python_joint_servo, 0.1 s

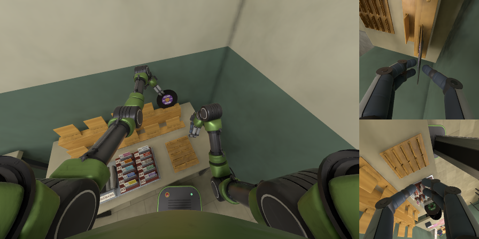R joints -12 5 126 10 -102 -160, 441 -79 324, -25 28 -93, -97 -8 24, 12, tips 0 -15 145, 12 14 147, -12 14 147. L joints -1 55 40 10 -63 -149, 804 129 314, -8 -48 -87, 91 33 -26, 12, tips 0 15 146, 12 -14 146, -12 -14 147. Torso joints 823. Base. Camera 106 -1 974, 56 -1 -83, -2 -100 0
right.servo_j([-0.210, 0.085, 2.203, 0.175, -1.781, -2.792])
right.gripper.move(0.012)
right.move_thumb(0.000, -0.015, 0.145)
right.move_index(0.012, 0.014, 0.147)
right.move_middle(-0.012, 0.014, 0.147)
left.servo_j([-0.012, 0.961, 0.692, 0.168, -1.095, -2.604])
left.gripper.move(0.012)
left.move_thumb(0.000, 0.015, 0.146)
left.move_index(0.012, -0.014, 0.146)
left.move_middle(-0.012, -0.014, 0.147)
torso.move(0.823)
base.move(0.000, 0.000, 0.000)

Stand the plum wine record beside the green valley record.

right.servo_j([-0.209, 0.086, 2.202, 0.175, -1.780, -2.792])
right.gripper.move(0.011)
right.move_thumb(0.000, -0.014, 0.145)
right.move_index(0.012, 0.013, 0.147)
left.servo_j([-0.013, 0.958, 0.689, 0.167, -1.087, -2.604])
left.move_thumb(0.000, 0.014, 0.145)
left.move_index(0.012, -0.013, 0.146)
